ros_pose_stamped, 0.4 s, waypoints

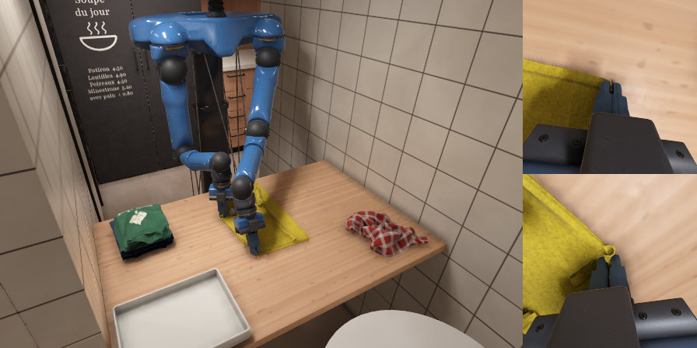R 414 -169 17, 10 -5 -99, -49 -87 0, 7. L 655 -153 19, 45 -2 -89, 0 -100 2, 4. Base. Camera 1389 -536 829, -75 41 -52, 48 88 1
right_pose: {position: {x: 0.4137, y: -0.1694, z: 0.0168}, orientation: {x: 0.966, y: -0.252, z: 0.053, w: 0.012}}
right_gripper: {position: 0.0066}
left_pose: {position: {x: 0.6549, y: -0.1528, z: 0.0191}, orientation: {x: 0.972, y: 0.003, z: 0.233, w: 0.010}}
left_gripper: {position: 0.0038}
base: {forward: 0.0000, left: 0.0000, turn_left: 0.000}

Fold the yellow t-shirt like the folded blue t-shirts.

right_pose: {position: {x: 0.4117, y: -0.1659, z: 0.0302}, orientation: {x: 0.971, y: -0.230, z: 0.064, w: -0.014}}
right_gripper: {position: 0.0062}
left_pose: {position: {x: 0.6550, y: -0.1480, z: 0.0262}, orientation: {x: 0.973, y: 0.003, z: 0.231, w: 0.008}}
left_gripper: {position: 0.0000}
